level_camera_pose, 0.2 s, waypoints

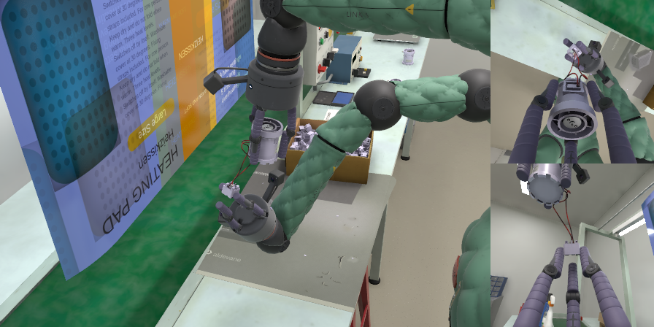R -57 546 749, -32 -80 -51, -32 -42 85, 25. L 8 449 748, -16 99 2, -49 -10 87, 48. Camera 937, -3 54 84, 100 5 0
R486636437468420449468458585025 L502612437484599502451490587048

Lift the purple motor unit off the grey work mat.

R486636438468420449468458585000 L502612437484599502451490587038
